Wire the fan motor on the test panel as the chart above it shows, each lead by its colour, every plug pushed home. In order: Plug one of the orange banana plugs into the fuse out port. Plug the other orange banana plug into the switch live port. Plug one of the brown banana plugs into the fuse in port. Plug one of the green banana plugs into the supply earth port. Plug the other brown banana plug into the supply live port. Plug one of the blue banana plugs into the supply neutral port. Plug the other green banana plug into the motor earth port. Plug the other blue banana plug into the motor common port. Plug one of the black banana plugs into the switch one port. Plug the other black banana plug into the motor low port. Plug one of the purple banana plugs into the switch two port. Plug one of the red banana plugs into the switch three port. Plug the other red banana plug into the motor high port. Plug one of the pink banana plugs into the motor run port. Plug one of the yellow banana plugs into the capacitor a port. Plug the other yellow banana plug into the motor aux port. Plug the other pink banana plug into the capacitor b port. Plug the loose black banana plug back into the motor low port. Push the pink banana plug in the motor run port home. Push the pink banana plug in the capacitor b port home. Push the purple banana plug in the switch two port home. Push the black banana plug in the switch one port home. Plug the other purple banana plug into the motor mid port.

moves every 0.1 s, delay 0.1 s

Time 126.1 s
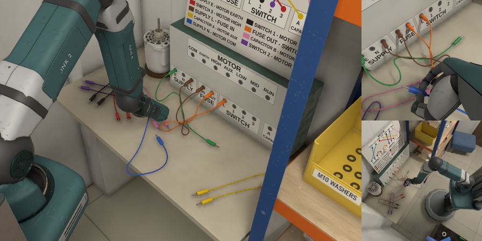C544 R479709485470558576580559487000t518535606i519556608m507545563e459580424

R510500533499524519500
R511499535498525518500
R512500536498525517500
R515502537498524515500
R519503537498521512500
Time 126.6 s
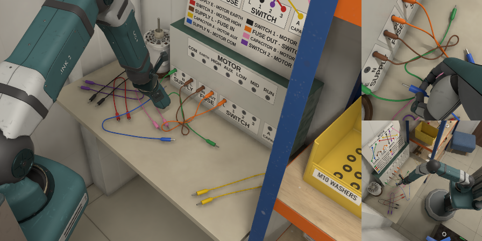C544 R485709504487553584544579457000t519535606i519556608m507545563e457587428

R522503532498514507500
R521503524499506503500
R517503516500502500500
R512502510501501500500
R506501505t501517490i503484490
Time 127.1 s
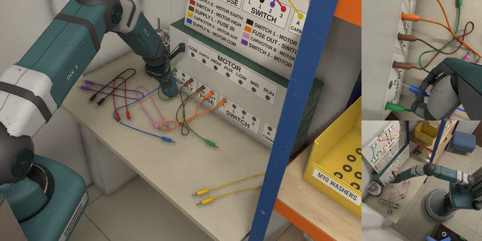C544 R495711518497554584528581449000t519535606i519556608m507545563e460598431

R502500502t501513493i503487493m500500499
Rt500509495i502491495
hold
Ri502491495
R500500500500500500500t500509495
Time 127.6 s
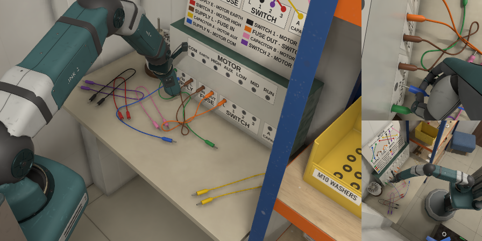C544 R495711519498554584528581449001t518535606i520556608m507545562e460599431

hold
hold
R501500500497496499500
R501500501494492499500
R502500502493490499500
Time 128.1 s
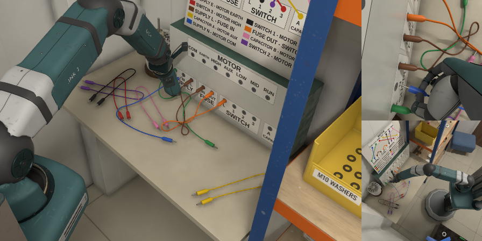C544 R495711519494557582532579447001t518535606i519556608m507545562e460599431

R501500501493490499500
R502500502495493499500t501511494i502489494m500500501
R503500503t501513493i502487492
R504500504t501515492i500486491
R504499503500500500500t503517490i497486490
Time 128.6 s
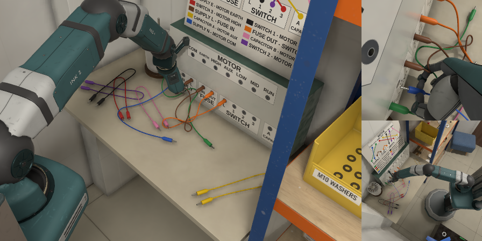C544 R496712520487563577538575445000t517535606i522555608m507545563e461603431

R505498502t503519489i502483488
R506497501500501500500t503519488i504482487
R505497501
hold
hold
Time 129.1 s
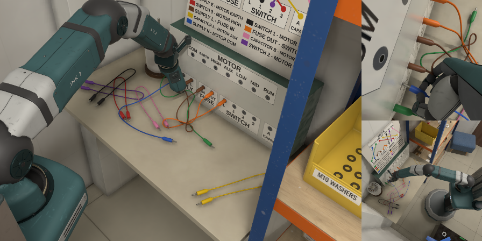C544 R497711520487563577537575445000t517536606i518556609m507545563e462603431

R504499501
hold
R502499499
R496499495500499500500
R493499492
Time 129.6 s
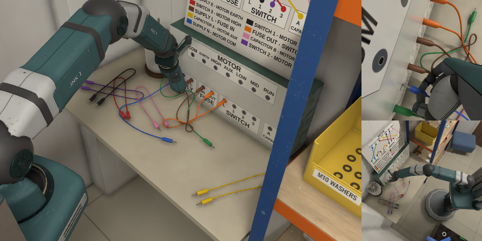C544 R497711520488563577537575445000t517536606i518556609m507545563e462602431

R493499495t503518490i504482488
Rt502514493i503486491m500500499
Rt502510495i502490494
Rt502509495
R500500499
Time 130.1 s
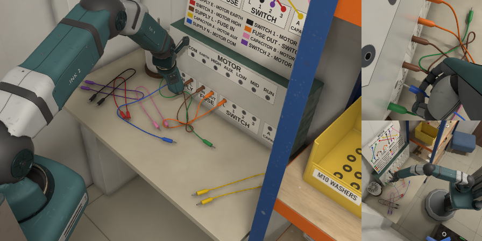C544 R495711518487563577538575445000t517536606i518556609m507545562e461600431

R500501501501497499500
R500504503503493496500
R501504504503493496500
R503502504
R504500504
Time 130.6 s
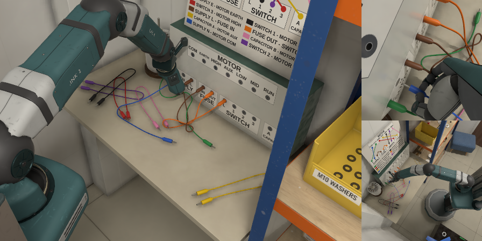C544 R495712519484561577545574450000t518535606i518556609m507545562e461601431

R503500503
R503500503t501511495i502489494m500500501
R503499502t502513493i503487492
R503498502t502514492i503486491
R503497501t502516491i503484489
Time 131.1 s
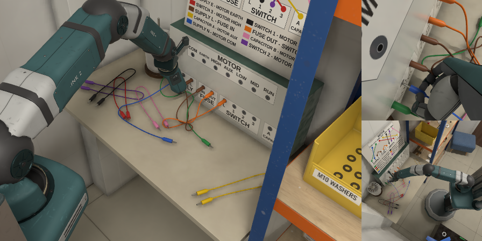C544 R497712520484561577545574450000t517536606i518556609m507545563e462603431

R504497501t503518490i504482488
R504496501500501500500t503519488i504481486
R504496501
R504497501
hold
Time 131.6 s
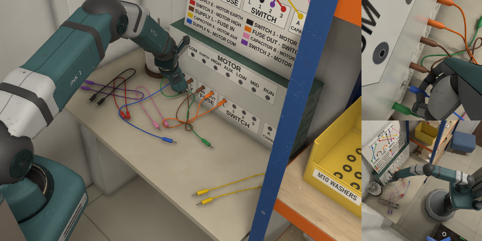C544 R497711520484562577544574450000t517536606i519556609m507545563e462602431

hold
R500496498501499499500
R497495495
R495497495
R497499497
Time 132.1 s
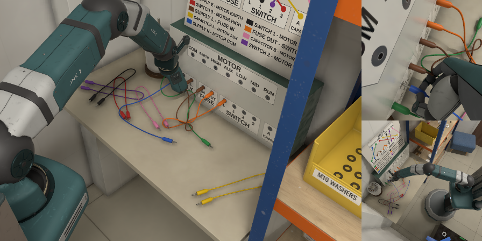C544 R496710518484561578545575451000t517536606i519556609m507545563e462599430

Rt502516491i503484489m500500499
Rt502512494i503488492
Rt502509496i502490494
R500499500
R501500501499500500500
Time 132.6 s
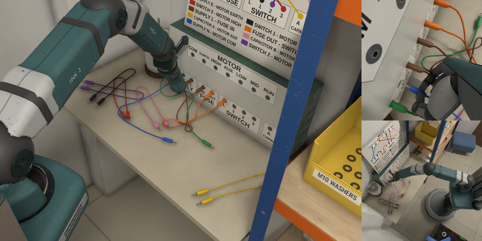C544 R496710518484561578545574451000t518535606i520556609m507545562e462599430

R502501504497498501500t501510495i501489494
R503502505495498501500t501512493i501487492m500500501
Rt502514492i502486491
Rt502516491i503484489
Rt502518489i504482487
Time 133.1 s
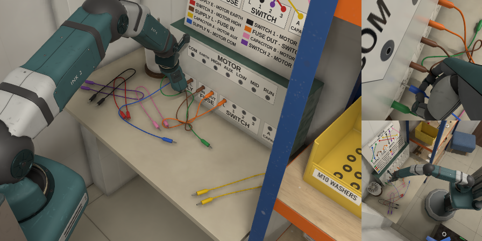C544 R497711520482564574545573448000t517535606i518556609m507545563e462602431

Rt503520488i505481486
Ri504481486
R501499501
hold
R502500501
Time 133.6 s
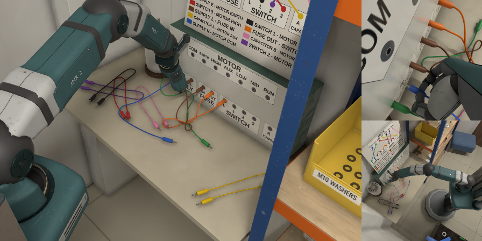C544 R497711520482564575545573448000t517536606i518556609m507545563e462602431

hold
R501500501
R501500501
hold
R502500501
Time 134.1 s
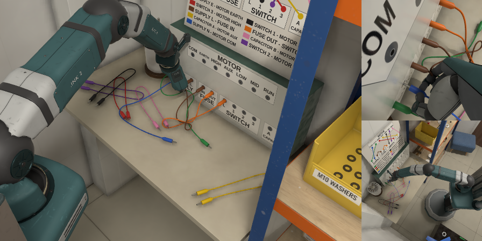C544 R497711520482564575545573448000t517536606i518556609m507545563e462603431

hold
hold
R501500501
R502499501
hold
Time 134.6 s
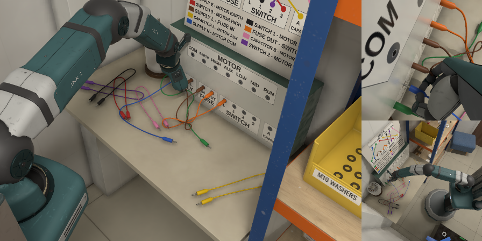C544 R498711520482564574545573448000t517536606i518556609m507545563e462603431

hold
R502500501
hold
R501499501
R500499500
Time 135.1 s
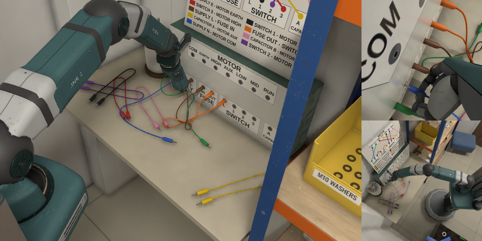C544 R498711521482564575545573448000t517536606i518556609m507545563e462603431

R500500500
R499499500
R500499499
R501499500t502518489i504482487
hold
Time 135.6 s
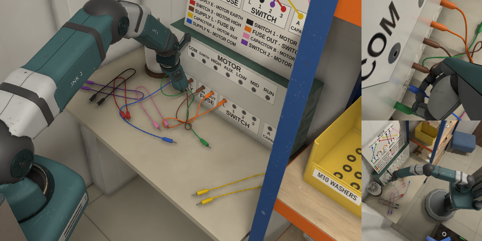C544 R498711520482564575545573448000t517536606i518556609m507545563e462603431

R502499501t503519488i505481486
R502500502
R502499502
R502499501
R503499501
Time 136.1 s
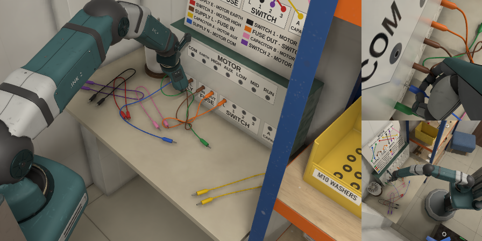C544 R498711521482564574545573448000t517536606i518556609m507545563e462604431

R503499502
hold
R503499502
R502499502
R502500503
